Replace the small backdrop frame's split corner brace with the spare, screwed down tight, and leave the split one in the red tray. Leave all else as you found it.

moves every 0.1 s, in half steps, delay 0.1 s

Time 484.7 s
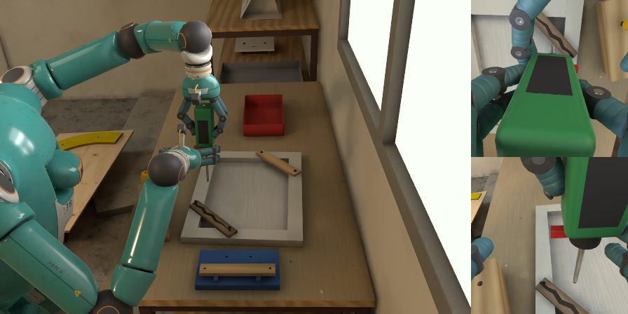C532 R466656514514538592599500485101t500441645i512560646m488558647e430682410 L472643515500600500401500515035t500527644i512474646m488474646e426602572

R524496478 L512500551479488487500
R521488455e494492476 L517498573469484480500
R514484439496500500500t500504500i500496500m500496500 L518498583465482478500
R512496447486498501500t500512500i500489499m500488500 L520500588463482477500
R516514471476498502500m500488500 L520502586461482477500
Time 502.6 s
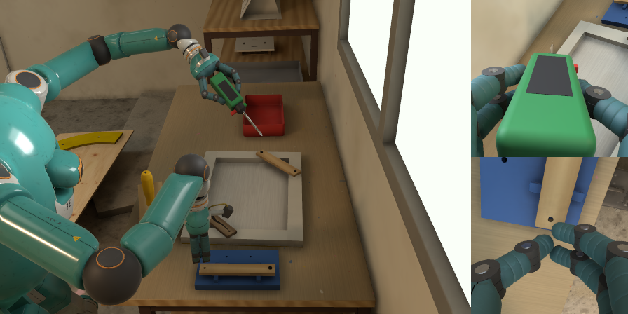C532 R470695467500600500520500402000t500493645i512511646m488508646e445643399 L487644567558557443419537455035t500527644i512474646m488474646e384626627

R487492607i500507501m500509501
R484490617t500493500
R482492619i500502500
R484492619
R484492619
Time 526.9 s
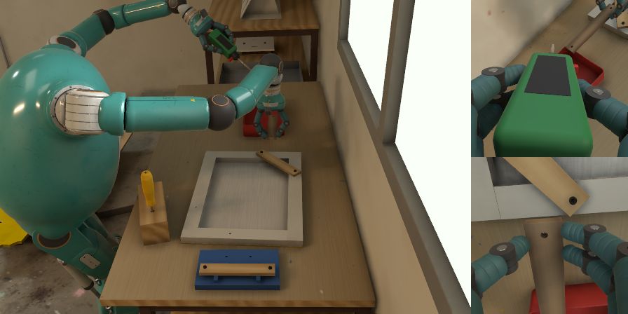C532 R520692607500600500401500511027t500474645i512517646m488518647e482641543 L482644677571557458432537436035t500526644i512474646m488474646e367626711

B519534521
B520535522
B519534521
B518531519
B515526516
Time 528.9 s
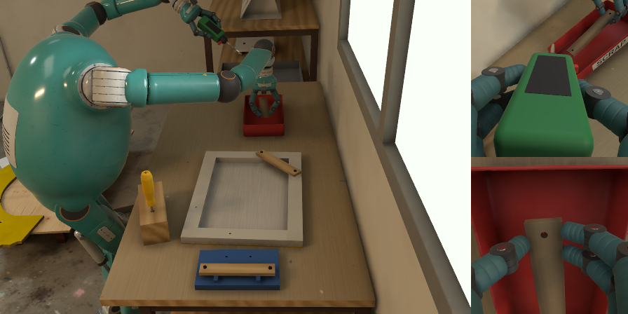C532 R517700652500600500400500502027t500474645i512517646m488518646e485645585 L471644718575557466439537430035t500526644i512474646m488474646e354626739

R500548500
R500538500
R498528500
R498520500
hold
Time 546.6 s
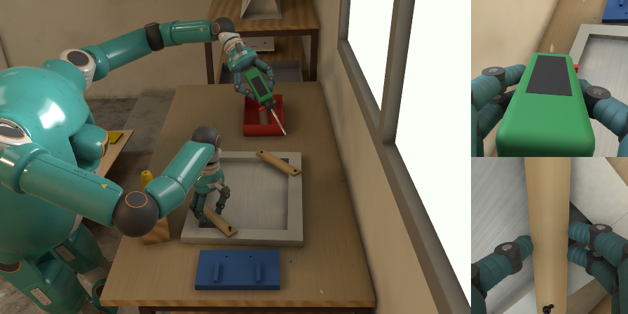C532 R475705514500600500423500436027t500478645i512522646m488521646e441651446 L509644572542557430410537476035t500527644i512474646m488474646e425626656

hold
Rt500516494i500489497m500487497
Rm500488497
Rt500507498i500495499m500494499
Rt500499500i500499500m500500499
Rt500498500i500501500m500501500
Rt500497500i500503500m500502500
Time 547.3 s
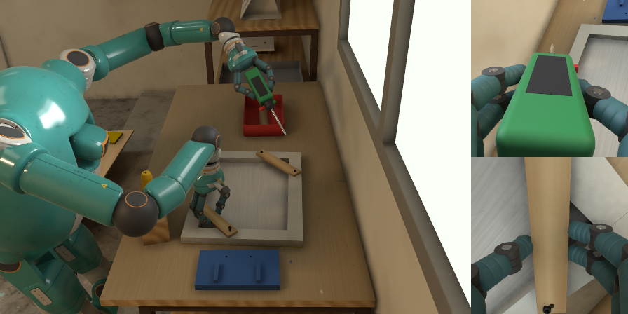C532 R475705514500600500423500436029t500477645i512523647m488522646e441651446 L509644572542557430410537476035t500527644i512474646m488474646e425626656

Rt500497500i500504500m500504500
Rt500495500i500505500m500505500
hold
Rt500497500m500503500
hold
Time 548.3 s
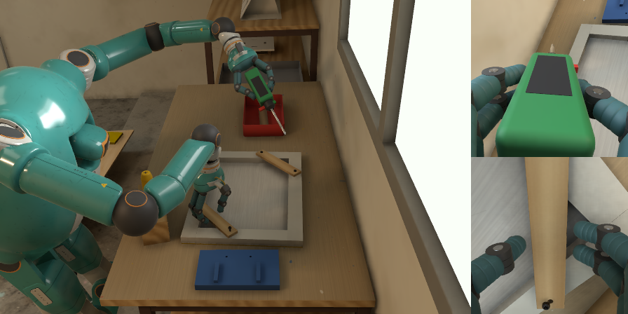C532 R475701513500600500423500436041t500470645i512529647m488529646e442648445 L509644572542557430410537476035t500527644i512474646m488474646e425626656

R525462462
R524470466
R515482479
R507492490
R500498498
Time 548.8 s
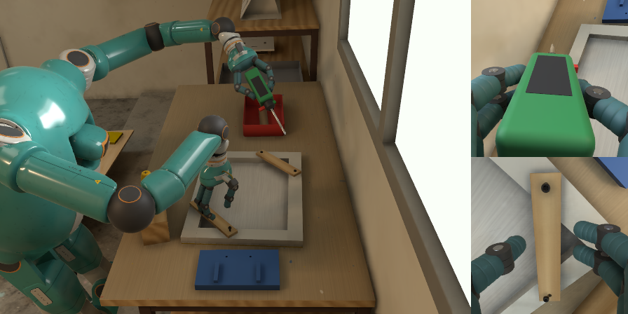C532 R480693505500600500423500436041t500470645i512529647m488529646e441644441 L509644572542557430410537476035t500527644i512474646m488474646e425626656

hold
hold
hold
hold
hold
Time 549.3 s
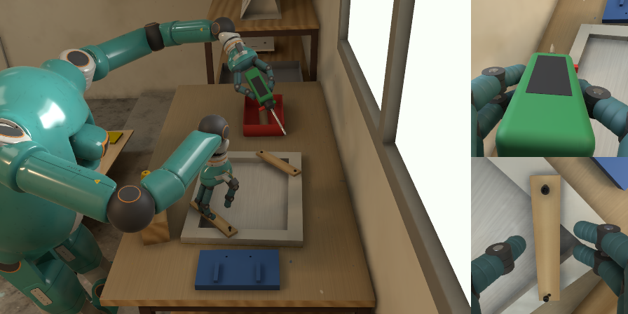C532 R480693505500600500423500436041t500470645i512529647m488529646e441644441 L509644572542557430410537476035t500527644i512474646m488474646e425626656

hold
hold
hold
hold
hold
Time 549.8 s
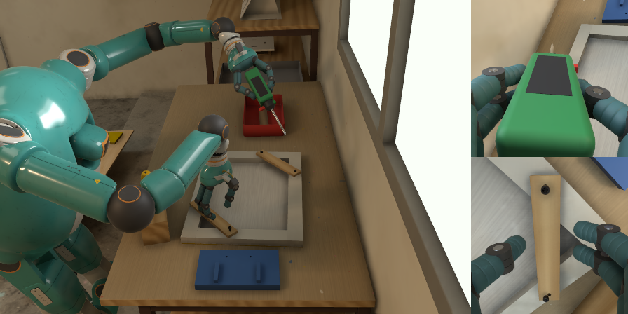C532 R480693505500600500423500436041t500470645i512529647m488529646e441644441 L509644572542557430410537476035t500527644i512474646m488474646e425626656

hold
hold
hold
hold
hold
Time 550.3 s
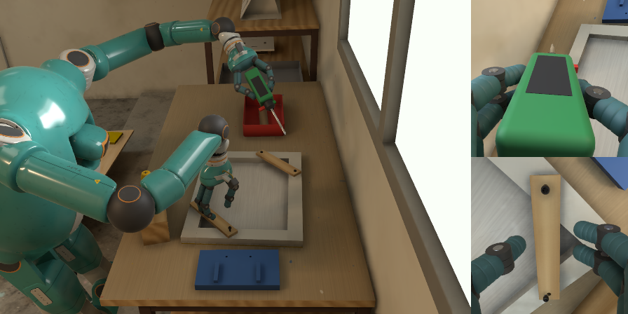C532 R480693505500600500423500436041t500470645i512529647m488529646e441644441 L509644572542557430410537476035t500527644i512474646m488474646e425626656

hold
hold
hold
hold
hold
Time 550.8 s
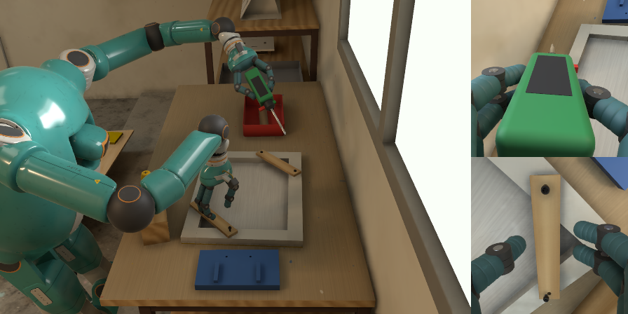C532 R480693505500600500423500436041t500470645i512529647m488529646e441644441 L509644572542557430410537476035t500527644i512474646m488474646e425626656

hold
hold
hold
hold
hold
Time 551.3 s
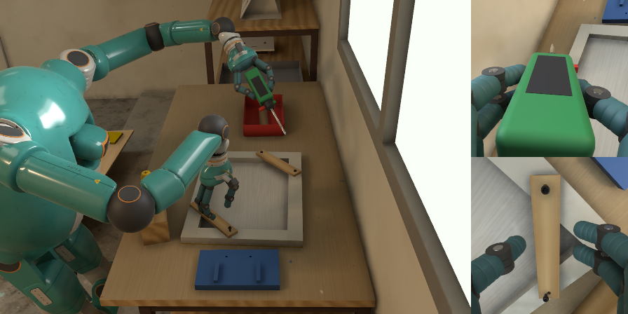C532 R480693505500600500423500436041t500470645i512529647m488529646e441644441 L509644572542557430410537476035t500527644i512474646m488474646e425626656

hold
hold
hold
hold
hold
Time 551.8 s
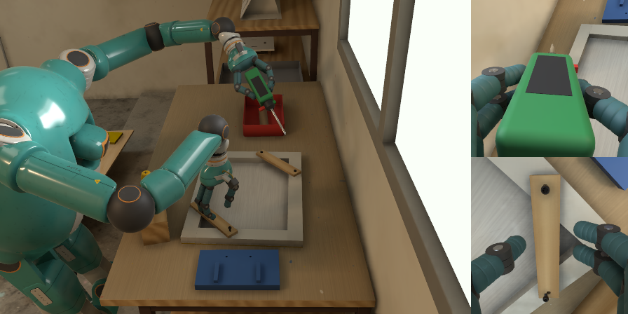C532 R480693505500600500423500436041t500470645i512529647m488529646e441644441 L509644572542557430410537476035t500527644i512474646m488474646e425626656

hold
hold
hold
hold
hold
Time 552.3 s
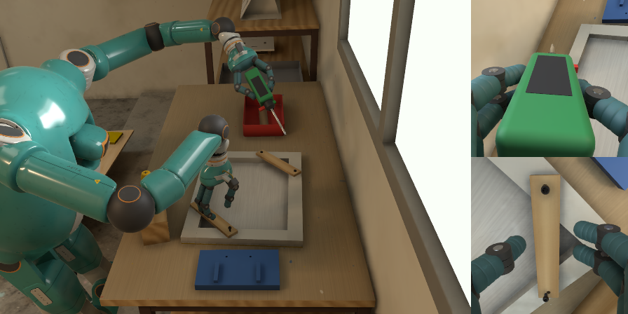C532 R480693505500600500423500436041t500470645i512529647m488529646e441644441 L509644572542557430410537476035t500527644i512474646m488474646e425626656

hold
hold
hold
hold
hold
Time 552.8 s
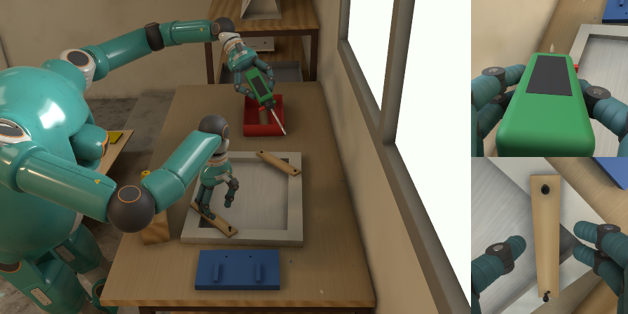C532 R480693505500600500423500436041t500470645i512529647m488529646e441644441 L509644572542557430410537476035t500527644i512474646m488474646e425626656

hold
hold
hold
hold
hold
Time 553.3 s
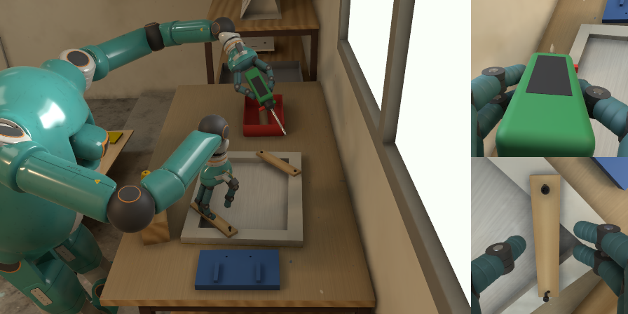C532 R480693505500600500423500436041t500470645i512529647m488529646e441644441 L509644572542557430410537476035t500527644i512474646m488474646e425626656

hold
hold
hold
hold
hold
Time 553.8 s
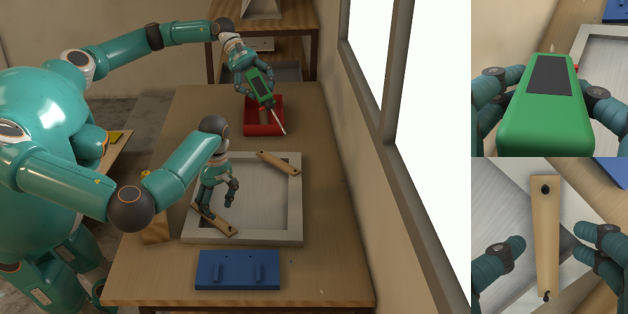C532 R480693505500600500423500436041t500470645i512529647m488529646e441644441 L509644572542557430410537476035t500527644i512474646m488474646e425626656

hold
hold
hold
R491514515500502500500
R482528533500506500500
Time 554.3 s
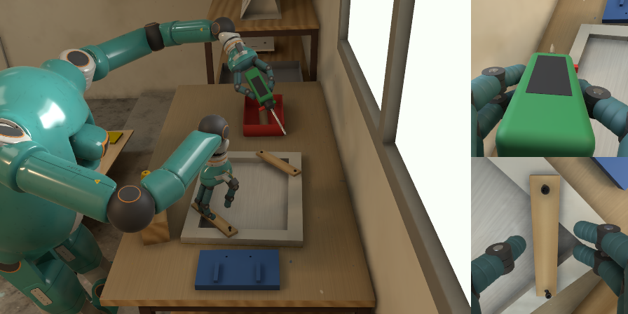C532 R480693505500600500423500436041t500470645i512529647m488529646e441644442 L509644572542557430410537476035t500527644i512474646m488474646e425626656

R477534539500508500500
R480532533500506500500
R487530519500504500500
R493526510
R498524502
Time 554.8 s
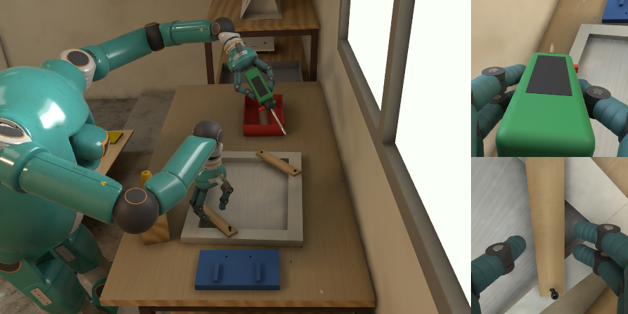C532 R476702513500600500420500440041t500470645i512529647m488529646e442650446 L509644572542557430410537476035t500527644i512474646m488474646e425626656

R500524500
R500516500
hold
hold
Rt500505500i500495500m500495500
hold
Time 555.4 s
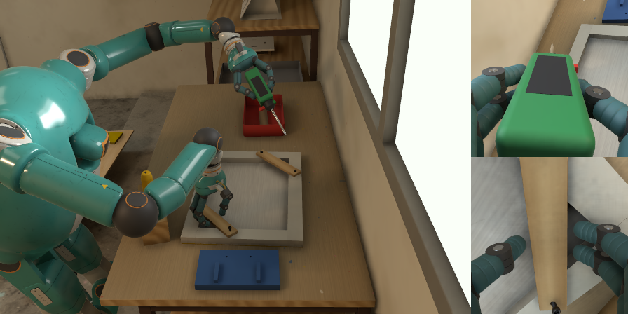C532 R476706513500600500420500440041t500470645i512529647m488529646e441651446 L509644572542557430410537476035t500527644i512474646m488474646e425626656

Rt500505500i500495500m500495500
Rt500505500i500495500m500495500
Rt500505500i500495500m500495500
Rt500499500i500495500m500499500
Rt500504499i500497499m500497499
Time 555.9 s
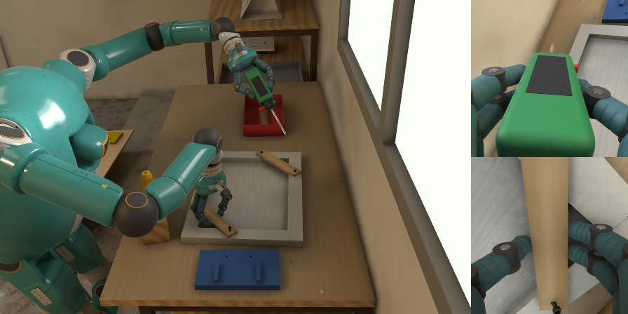C532 R476706513500600500420500440029t500476646i512523647m488523647e441651446 L509644572542557430410537476035t500527644i512474646m488474646e425626656

Rt500510497i500494498m500494498
Rt500515495i500491497m500491497
hold
Ri500489497m500490497
hold
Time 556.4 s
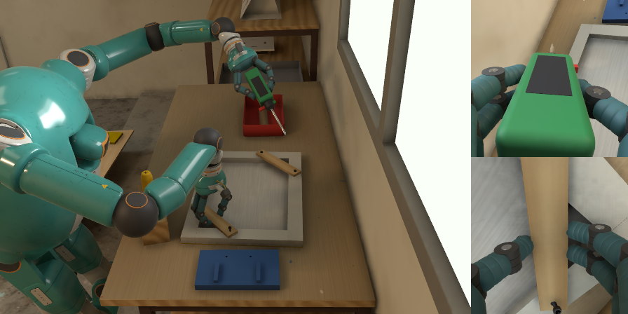C532 R476706513500600500420500440027t500478645i512522647m488522646e441651446 L509644572542557430410537476035t500527644i512474646m488474646e425626656

hold
R498500500
R498500500500498500500
R496500500500496500500
hold
R498500498500498500500
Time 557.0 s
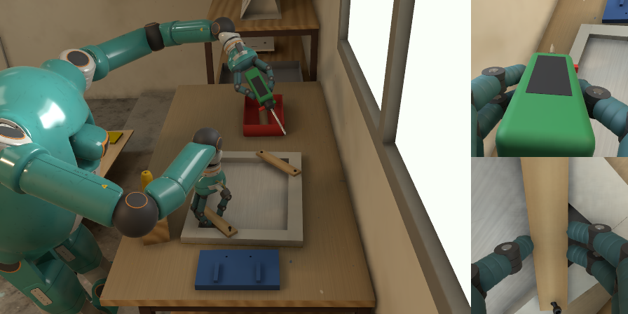C532 R475706513500600500421500439027t500478645i512522647m488522646e441651446 L509644572542557430410537476035t500527644i512474646m488474646e425626656

R498500498500498500500
R498498498500496500500
hold
hold
R498500500
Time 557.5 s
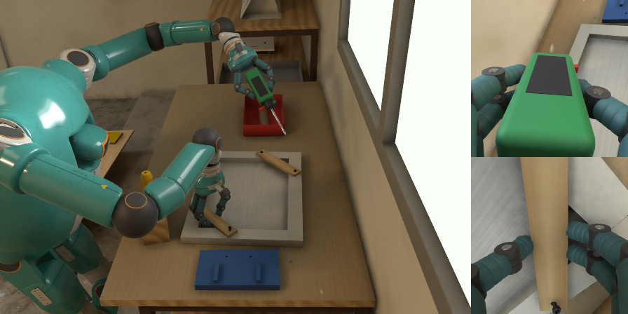C532 R475706513500600500423500437027t500478645i512522647m488522646e441651446 L509644572542557430410537476035t500527644i512474646m488474646e425626656

hold
hold
R500500500
R502500500500502500500
hold
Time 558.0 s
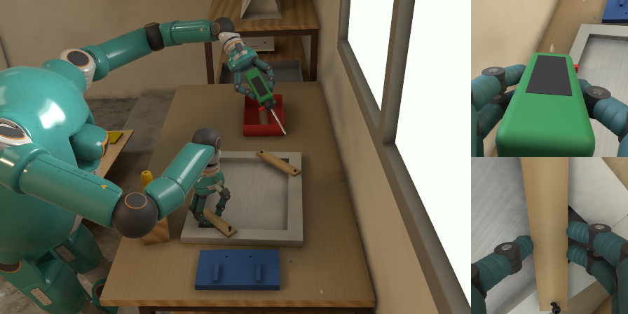C532 R475706513500600500422500437027t500478645i512522647m488522646e441651446 L509644572542557430410537476035t500527644i512474646m488474646e425626656

hold
hold
R500500502
hold
R500500500500502500500
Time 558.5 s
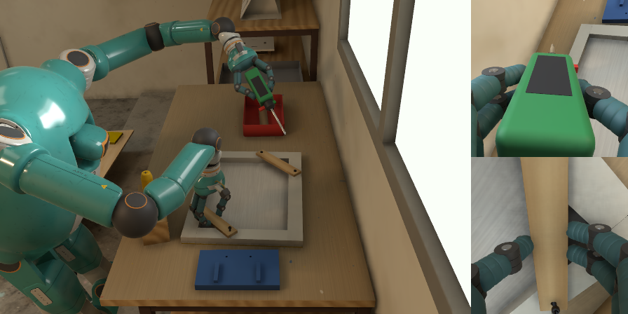C532 R475706513500600500422500437027t500478645i512522647m488522646e441651446 L509644572542557430410537476035t500527644i512474646m488474646e425626656

hold
R500500500
R500500502
hold
hold
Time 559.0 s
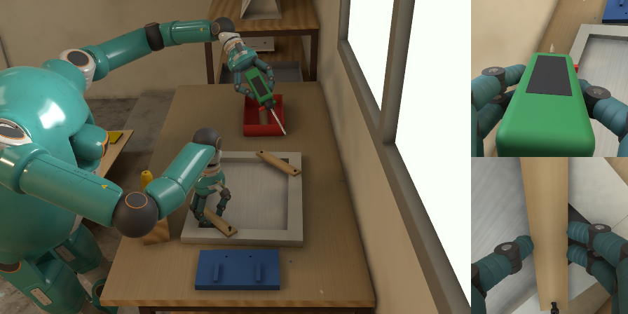C532 R475706513500600500421500438027t500478645i512522647m488522646e441651446 L509644572542557430410537476035t500527644i512474646m488474646e425626656

hold
R498498500
Rt500510497i500492497m500492498
Rt500503499i500497499m500497499
R500500500t500499500i500501500m500501500
Rt500498500i500502500m500502500
Rt500497500i500503500m500503500
Rt500496500i500504500m500504500
Rt500495500i500505500m500505500
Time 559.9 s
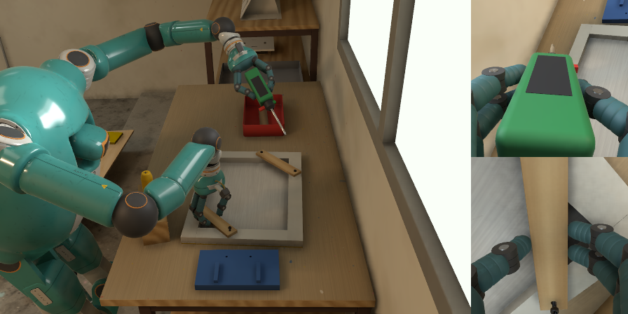C532 R475706513500600500421500438032t500475645i512524647m488524647e441651446 L509644572542557430410537476035t500527644i512474646m488474646e425626656

hold
hold
hold
R500496498
R500480496
R503462492
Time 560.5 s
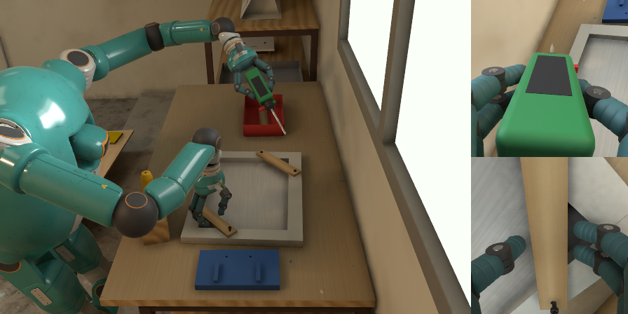C532 R475705513500600500421500438042t500470645i512529647m488529647e441650446 L509644572542557430410537476035t500527644i512474646m488474646e425626656

R512454479
R518456465
R519464463
R514472469
R507486482
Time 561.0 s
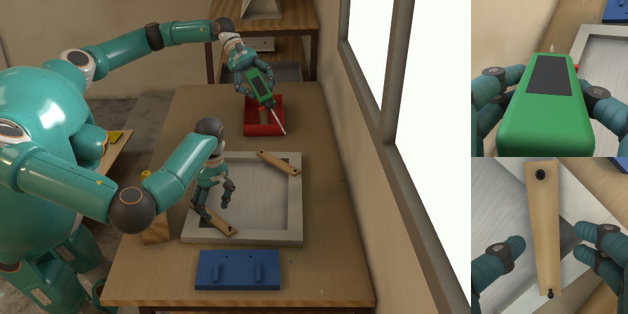C532 R478694506500600500421500438042t500470645i512529647m488529647e441644441 L509644572542557430410537476035t500527644i512474646m488474646e425626656

hold
R500500500
hold
R500496498t500496500i500504500m500504500 L498498496502500500500
R503476492500500496500t500487500i500512500m500512500 L490504473508498507500
R506452478501500490500t500480500i500520500m500520500 L480508442517498513500
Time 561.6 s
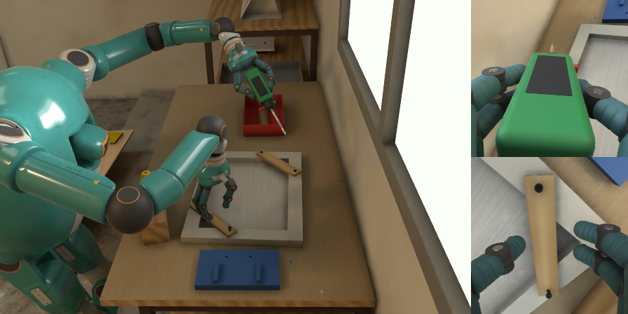C532 R479692504500600500421500438046t500468645i512531647m488531647e441643440 L509644572542558431410537476035t500526644i512474646m488474646e426625655

R514442449504500478500t500475500i500525500m500525500 L474512416525498516500
R519442423506500468500 L469516398531496520500
R522444409507500462500 L466518389533496522500
R525442405509500461500 L464518387533496522500
R525440405509500461500 L464520389533496522500
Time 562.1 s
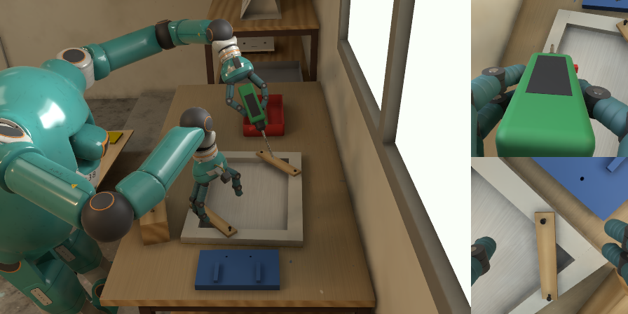C532 R484679490522597504424520439097t500442646i512556647m488556647e432636424 L502648550533578447406527482035t500527644i512474646m488474646e439620640

R525440405507500458500 L464520389534496524500e557462366
R525440405507500458500 L464520387534496524500e546462351
R524442407507500460500 L466518387535496522500
R524440407509502461500 L466520387533496522500
R524444409509502461500 L465522391533496522500
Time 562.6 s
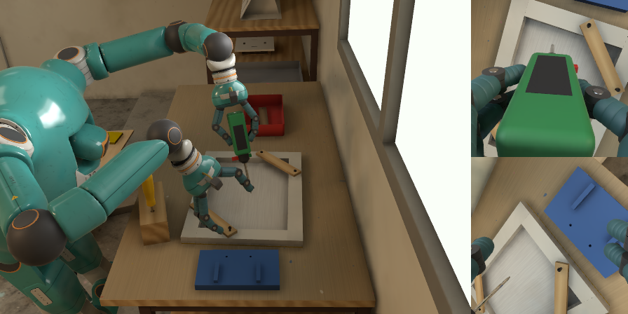C532 R492660462559580511439553441099t500441646i512557647m488558647e403626401 L491655518513597480402510485035t500526644i512474646m488474646e454610594

R522448417507500462500 L468522406529498518500
R519456429506500468500 L475522424521498513500
R516466449504500476500 L487528457511498509500
R512476465503500484500 L495532486
R507488482503500492500 L502520500
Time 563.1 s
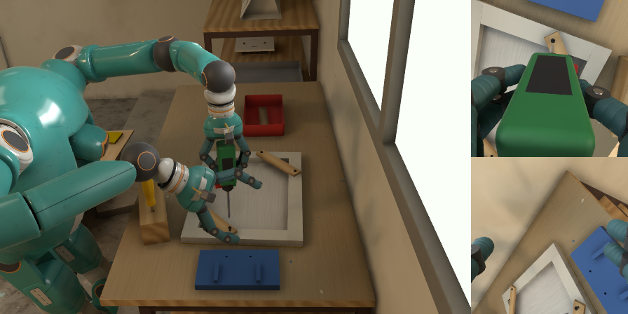C532 R497648443579559515457571444099t500441646i512557647m488558647e387618396 L484663499500600500401500484035t500526644i512474646m488474646e450612566

hold
L500498500
hold
L500500500
L500506500
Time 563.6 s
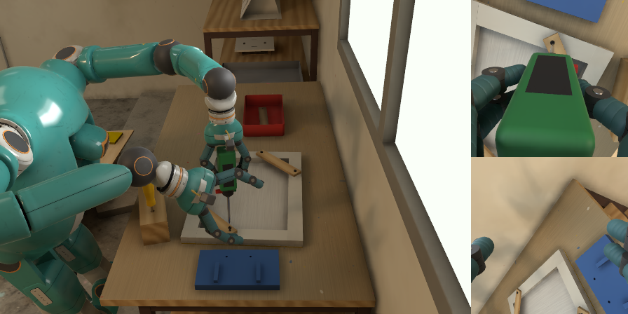C532 R498647442580558515458572445099t500441646i512557647m488558647e386617396 L484665500500600499401500484035t500526644i512474646m488474646e450613566

L498516498
L498524498502500500500
L500528498
L500528500
L500532502
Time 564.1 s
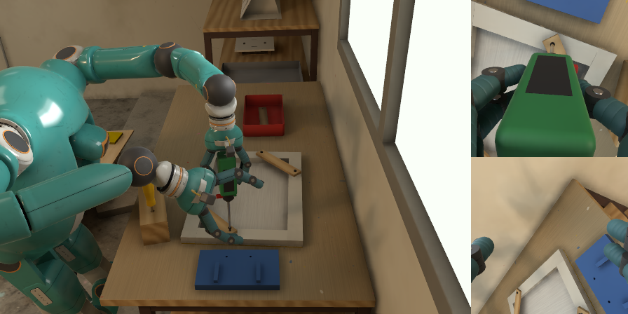C532 R498647442580558515458572445099t500441646i512557647m488558647e386617396 L484668499500600500401500484035t500526644i512474646m488474646e450615566

L502528502t500466484i500527490m500527490
L502524500
L500522500
L500518500
L500516500
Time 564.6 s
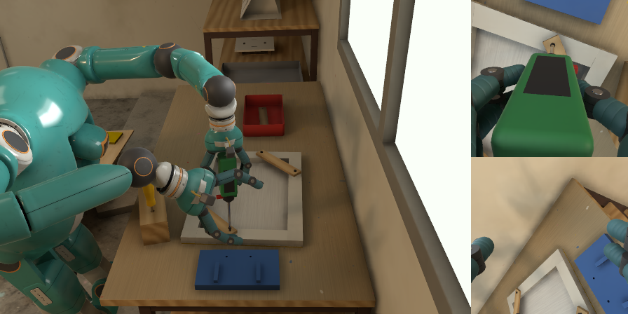C532 R498648442580558515458572445099t500441646i512557647m488558647e386617396 L484669499500600500401500484035t500526644i512474646m488473646e451615566

hold
hold
hold
L500516500
hold
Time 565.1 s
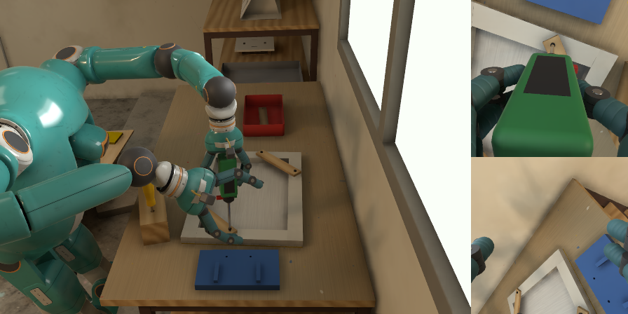C532 R498647442580558515458572445099t500441646i512557647m488558647e386617396 L484670499500600500401500484035t500526644i512474646m488473646e451615566

L500516500
L500518500
hold
L500518502
hold
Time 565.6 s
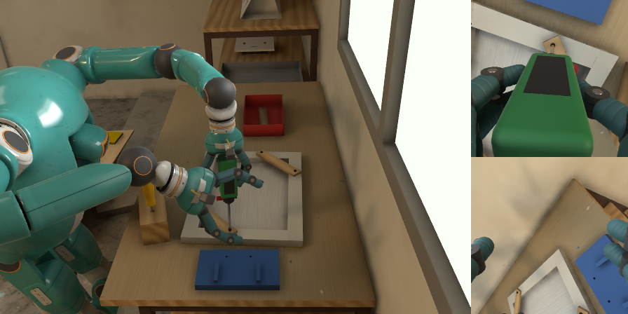C532 R498647442580558515458572445099t500441646i512557647m488558647e386617396 L484670499500600500401500484035t500526644i512474646m488473646e451616566

L500518502
hold
L500518500
hold
hold
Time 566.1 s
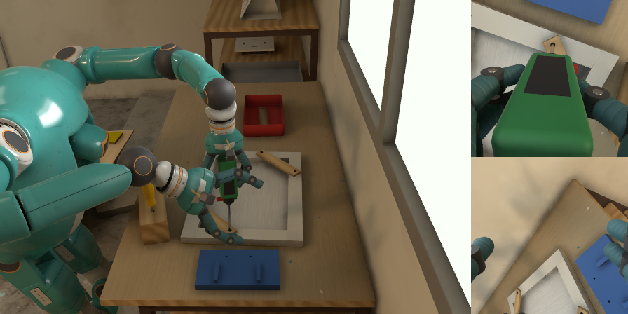C532 R498647442580558515458572445099t500441646i512557647m488558647e386617396 L484671499500600500401500484035t500526644i512474646m488473646e451616566

hold
L498516502
hold
L498518502
hold
hold
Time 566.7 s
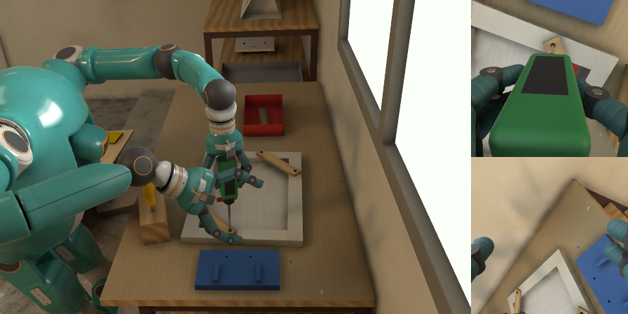C532 R498647442580558515458572445099t500441646i512557647m488558647e386617396 L484671499501600500402500482035t500525644i512473646m488474646e451616566

hold
L500514502500498502500
L500508502500490502500
L500502500
L498492500502498500500
L498472502
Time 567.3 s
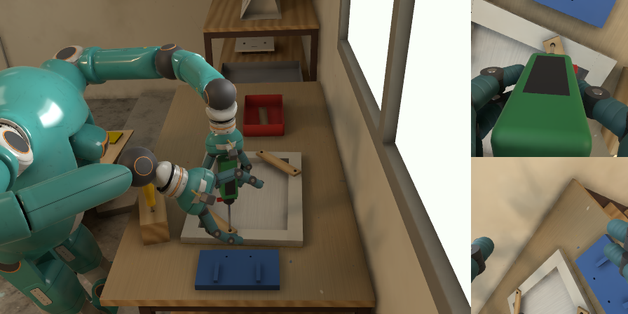C532 R498647442580558515458572445099t500441646i512557647m488558647e386617396 L484671499500600500403500477035t500525644i512473646m488473646e451616566

L494452506
L480456525498502500500
L460472549500504502500
L447484570500504502500
L436488582500506500500
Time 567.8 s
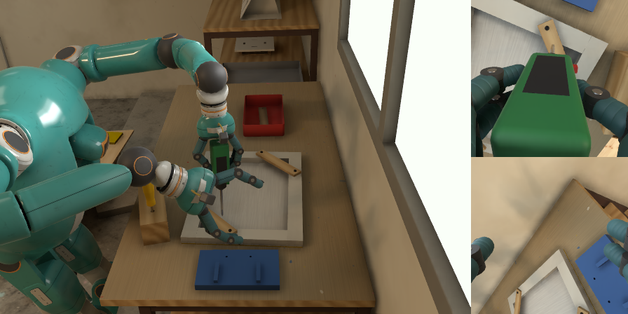C532 R498647442580558515458573445099t500441646i512557647m488558647e386617396 L477662509500600500402500479035t500525644i512473646m488473646e453610580

L432490585500506500500
L432492583500506502500
L443496572
L456504557500504502500
L474518532
